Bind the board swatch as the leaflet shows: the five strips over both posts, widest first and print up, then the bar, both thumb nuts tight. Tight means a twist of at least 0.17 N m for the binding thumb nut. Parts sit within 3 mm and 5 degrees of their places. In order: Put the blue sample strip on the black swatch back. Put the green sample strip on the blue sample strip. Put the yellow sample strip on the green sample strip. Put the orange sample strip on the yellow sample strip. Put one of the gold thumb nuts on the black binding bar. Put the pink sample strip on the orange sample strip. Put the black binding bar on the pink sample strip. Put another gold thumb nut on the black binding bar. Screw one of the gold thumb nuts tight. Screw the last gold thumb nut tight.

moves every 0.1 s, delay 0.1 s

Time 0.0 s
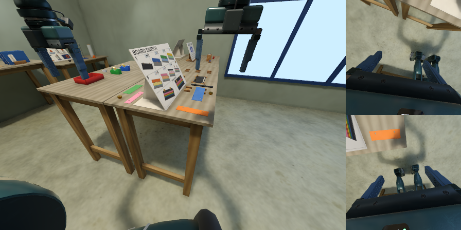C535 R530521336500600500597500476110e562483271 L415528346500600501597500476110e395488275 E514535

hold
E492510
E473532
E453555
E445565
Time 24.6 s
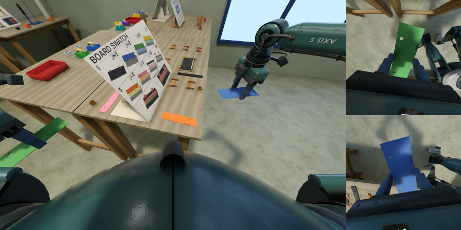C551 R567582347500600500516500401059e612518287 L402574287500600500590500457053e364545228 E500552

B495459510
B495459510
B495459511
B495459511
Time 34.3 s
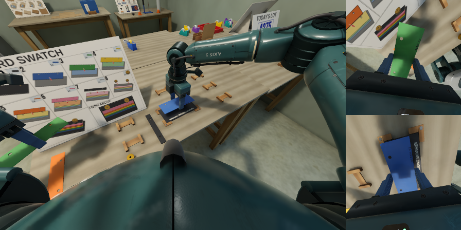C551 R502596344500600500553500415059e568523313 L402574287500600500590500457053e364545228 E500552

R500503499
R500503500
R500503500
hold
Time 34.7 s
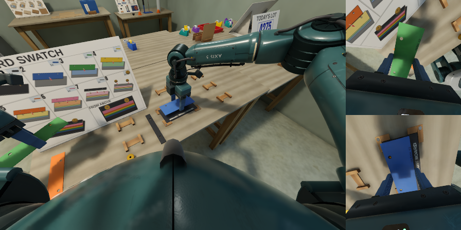C551 R502597343500600500553499415059e568523313 L402574287500600500590500457053e364545228 E500552

R500501500
R500501500e498497500
hold
hold
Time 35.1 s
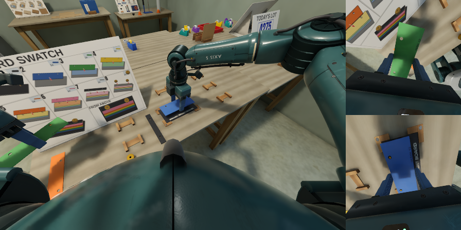C551 R502598343500600499553499415059e568523313 L402574287500600500590500457053e364545228 E500552

hold
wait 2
R500500500494500497500
R500499500489500494500
R499501500492500495500
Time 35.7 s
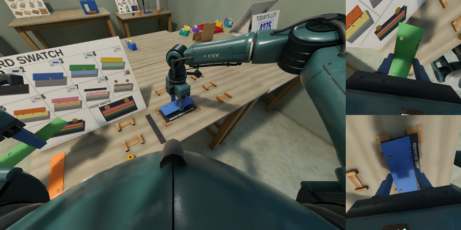C551 R502598343503600494553493416059e566523313 L402574287500600500590500457053e364545228 E500552

R499504501
R500506501
R500505501
R500503500
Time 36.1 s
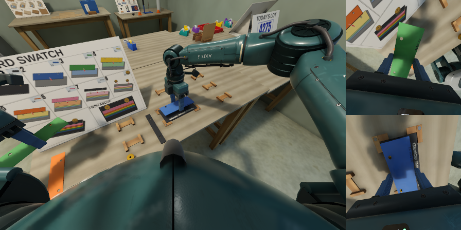C551 R502599344507599489553487416059e562525314 L402574287500600500590500457053e364545228 E500552

hold
hold
hold
R499503501504500503500
R499506501508500505500
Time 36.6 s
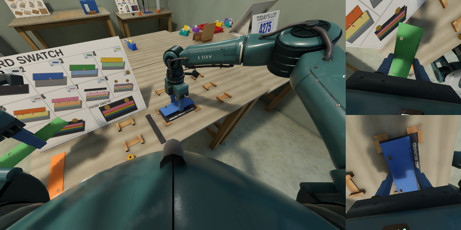C551 R502600343507599489553487416059e562526314 L402574287500600500590500457053e364545228 E500552

R500506500508500505500
R500506500505500503511
R500503500503500502500
R500501500501500501500
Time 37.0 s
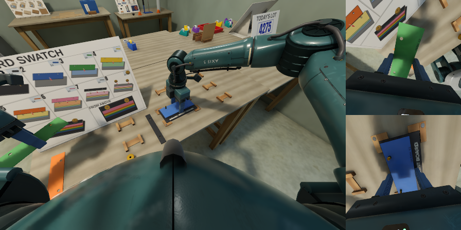C551 R502602343500600499553499415063e567525313 L402574287500600500590500457053e364545228 E500552

R501501500
hold
hold
R501490500 L510501505500501500500
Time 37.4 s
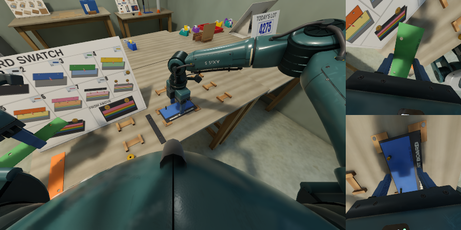C551 R502602343500600500553500415070e568525313 L402574287500600500590500457053e364545228 E500552

R503478499 L522503511500502500500
R510468497 L534505516500504500500
R520465493 L541506520500505500500
R532470489 L546506523500506499500
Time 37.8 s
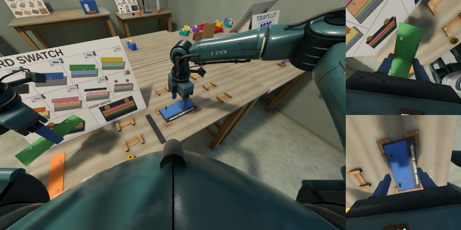C551 R505592342500600500553500415070e571521312 L413575292499600500588501453053e363539237 E500552

R541477485e540483482 L549506524500507499500
R546484483 L550506525500508499500e518466559
R549487482 L550507525501509499500e526470559
R550489482 L550507525501509499500e532475557
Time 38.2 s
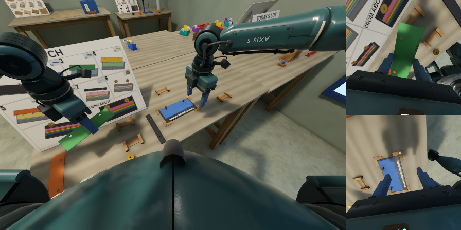C551 R523583336499600501553501415070e587514304 L433578303499600499583500444053e368524262 E500552

R549490482 L550507525500509499500e538481555
R548490483 L549506525500509499500e541487550
R550489483 L550506526501510499500e544491546
R549489483 L550506526501510499500e544493540
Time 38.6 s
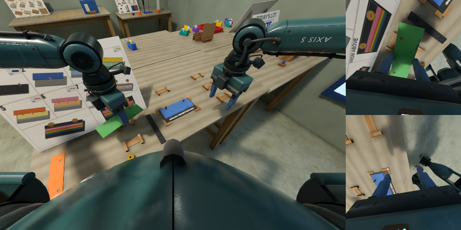C551 R544578328499600501553501415070e606513291 L455581313499600499574500433053e384515285 E500552

R549490482 L550506525501510499500
R549490482 L550507526500510499500
R548490483 L549506526500509499500
R547490484 L549506526501508499500
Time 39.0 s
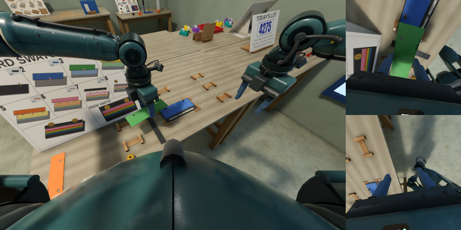C551 R565574321499600501553501415070e621517273 L476584324500600499564499423053e404514302 E500552

R545490484 L550506525501507500500e550506520
R539491486 L546507523501506500500e547505515
R533493489 L540509521501505499500
R526494491 L531511518501504499500
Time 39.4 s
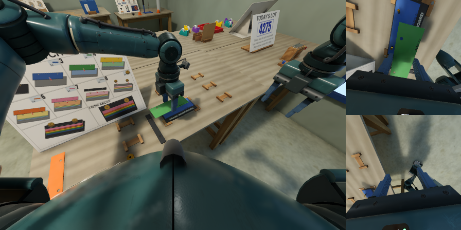C551 R583570315499600501553501415070e629525257 L496587334499600499556500417053e425517311 E500552

R519496493 L523513513501503500500
R510498497 L514513508
L506512504
R500500500 L501507502500500499500
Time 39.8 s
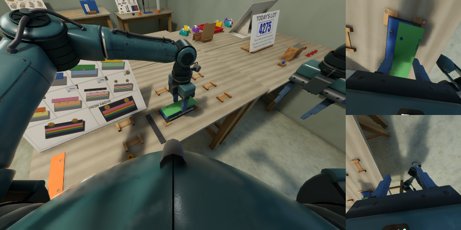C551 R590568312500600500553501415070e631529251 L505592339499600500553500415053e436522313 E500552

hold
hold
hold
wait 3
L497501506
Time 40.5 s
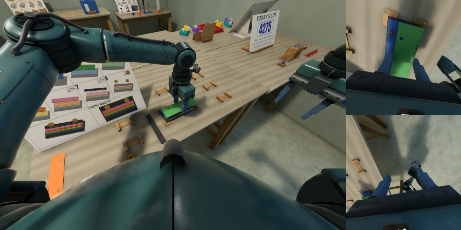C551 R590568312500600500553500415070e631529251 L505594339500600500553500415053e437523314 E500552

L495501511
L494502513
L494502512
L496503508
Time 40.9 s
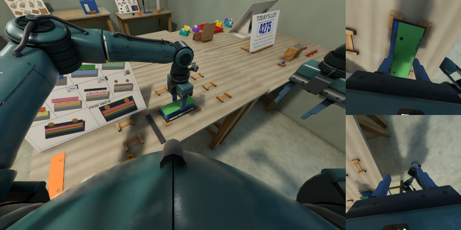C551 R590568312500600500553500415070e631529251 L503594343500600500553500415053e436524314 E500552

L498504505
L500504502
L500503500
L500503500
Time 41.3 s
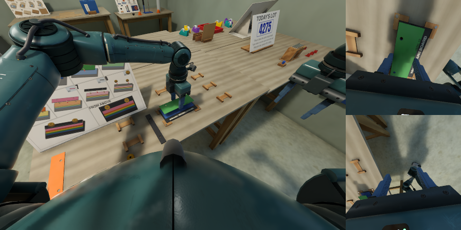C551 R590568312500600500553500415070e631529251 L502596345500600500553500415053e436526314 E500552

L500503500
L500502500
hold
hold
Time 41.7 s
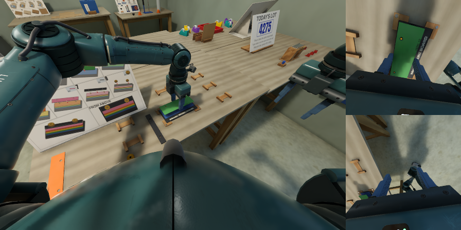C551 R590568312500600500553500415070e631529251 L502597345500600500553500415053e436526314 E500552

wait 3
L500499501494500497500
L499499501489500494500e497509501
L499502500491500494500
L500505500
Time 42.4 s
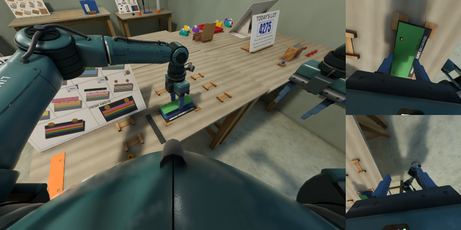C551 R590568312500600500553500415070e631529251 L502596346504600492553491415053e435528314 E500552

L500506500
L500505500
L500503500
hold
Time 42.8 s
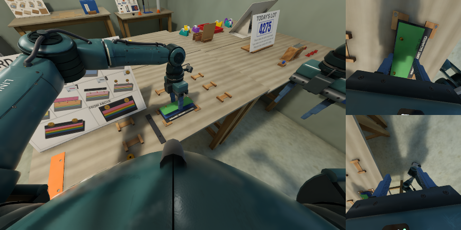C551 R590568312500600500553500415070e631529251 L502598345507599489552487416053e435530314 E500552

hold
hold
L500502501504500503500
L500505501508501505500
L500506500508501505500
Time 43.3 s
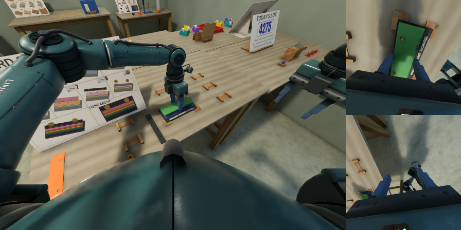C551 R590568312500600500553500415070e631529251 L502599346505599491553490416053e435529314 E500552

L500506500506500503511
L500503500
hold
hold
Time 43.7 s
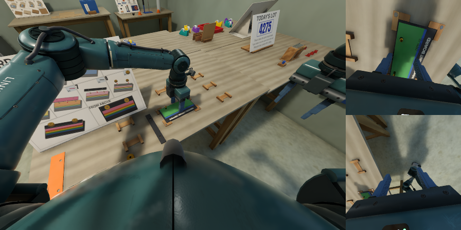C551 R590568312500600500553500415070e631529251 L502601346500600500553500415063e436528314 E500552

hold
hold
L499489499500500501500
L496476498e496485498
L486469494500497500500e483477495
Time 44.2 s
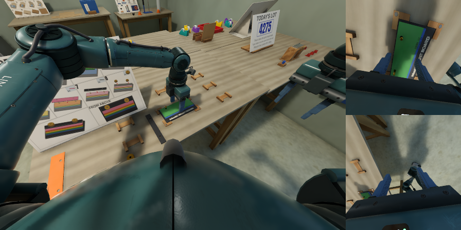C551 R590568312500600500553500415070e631529251 L502598345500600500552500415064e436527314 E500552

L473468488500495500500
L460476482500492500500
L453485478500490500500
L449491476499489500500
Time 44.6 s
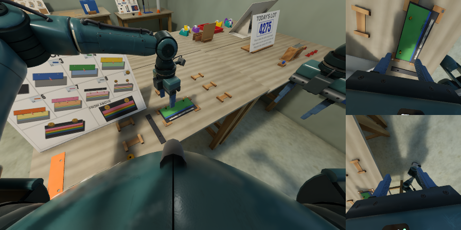C551 R590568312500600500553500415070e631529251 L489586339500600501560501420064e424518311 E500552

L449494476499488500500e451491477
L448495476499486501500
L448494476499486501500
L448494477500485500500
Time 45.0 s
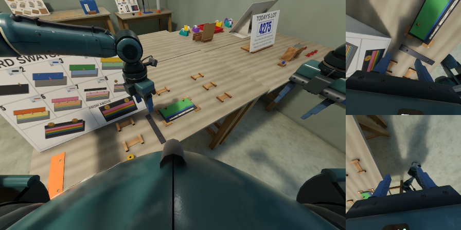C551 R590568312500600500553500415070e631529251 L467583329500600500574500433064e402515301 E500552

L449495477500484500500e457502462
L448495476499484501500e457505457
L449494476499484501500e460510454
L448495476499483501500e463513450
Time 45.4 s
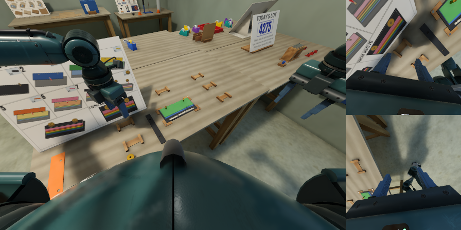C551 R590568312500600500553500415070e631529251 L445581319500600500588500452064e382516284 E500552

L449495477499483501500e467518448
L448495476499484501500e472524446
L448494476500484501500e477527443
L448494477500484501500
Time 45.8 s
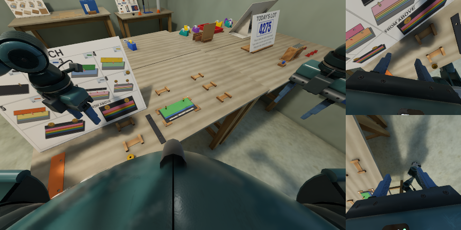C551 R590568312500600500553500415070e631529251 L423579308500600500597500474064e368524262 E500552

L448494477500485500500
L448494477499486501500
L449495477499486501500
L448494477499487501500
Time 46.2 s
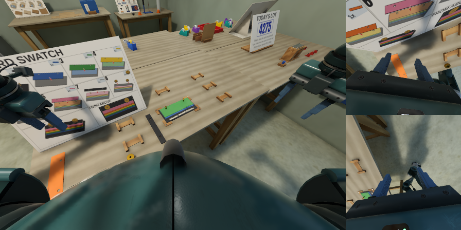C551 R590568312500600500553500415070e631529251 L401576298500600500600500496064e363538238 E500552

L450494478499489501500
L455495480499491501500e506512471
L461496483500493501500e505503473
L469497486500495501500e504497479
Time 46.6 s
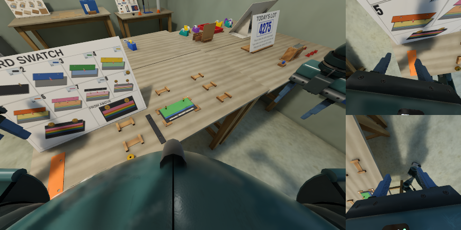C551 R590568312500600500553500415070e631529251 L381574289501600500599499511064e365547223 E500552

L476497489499496501500e503496486
L486498495
L495500498
hold
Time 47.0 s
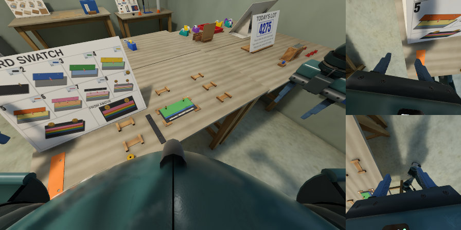C551 R590568312500600500553500415070e631529251 L373573285500600500599500516064e367546216 E500552

hold
B499500500
B496502498
B489506494
B481511489
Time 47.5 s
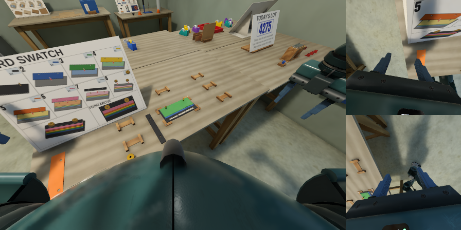C552 R590568312500600500553500415070e631529250 L373573285500600499599500516064e367546216 E500552

B473516484
B467520480
B461523476
B455526473
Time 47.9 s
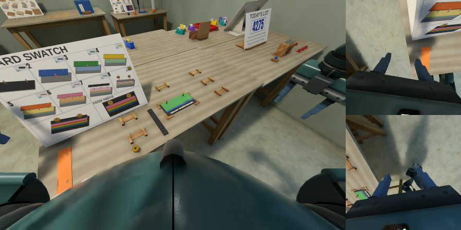C551 R590568312500600500553500415070e631529251 L373573285500600499599500516064e367546216 E500552

B450530470
B446532468
B443534466
B440536464
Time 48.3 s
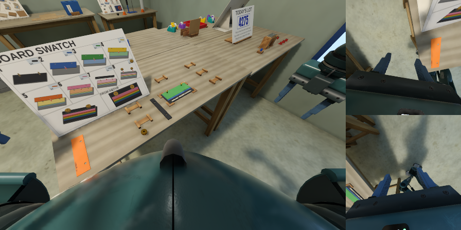C551 R590568312500600500553500415070e631529251 L373573285500600499599500516064e367546216 E500552

B440536464
B439536464
B441535465
B443535465
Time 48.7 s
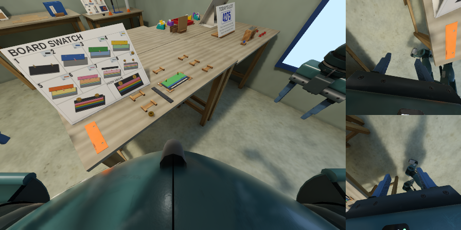C551 R590568312500600500553500415070e631529251 L373573285500600499599500516064e367546216 E500552

B446533467
B449530469
B453527472
B459524475
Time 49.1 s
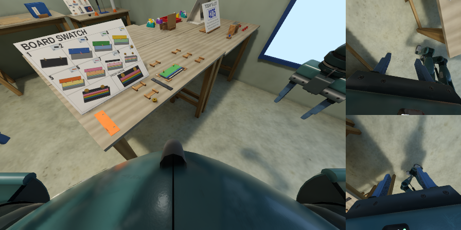C551 R590568312500600500553500415070e632529251 L373573285500600499599500516064e367546216 E500552

B466521480
B472516484
B479512488
B487507492
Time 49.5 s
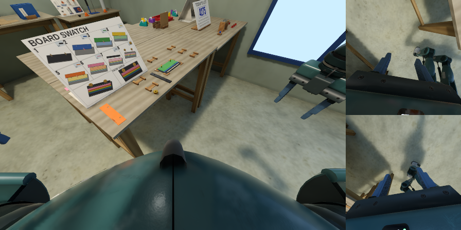C551 R590568312500600500553500415070e632529251 L373573285500600499599500516064e367546216 E500552

B494503496
B499502498
B500503497
B499506495
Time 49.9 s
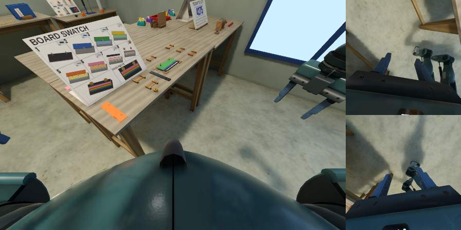C551 R590568312500600500553500415070e631529251 L373573285500600499599500516064e367546216 E500552

B498508493
B497511490
B497513488
B497515485
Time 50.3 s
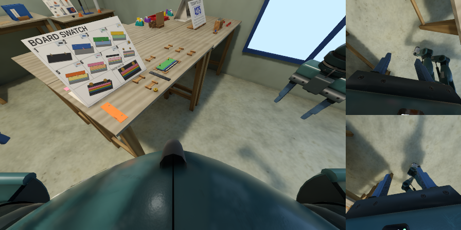C551 R590568312500600500553500415070e631529251 L373573285500600499599500516064e367546216 E500552

B497517483
B496520481
B496522480
B495524478
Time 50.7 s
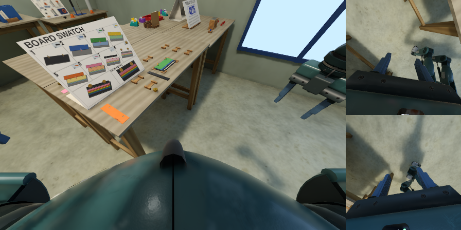C551 R590568312500600500553500415070e631529251 L373573285500600499599500516064e367546216 E500552

B495526476
B495528474
B495529472
B495531471
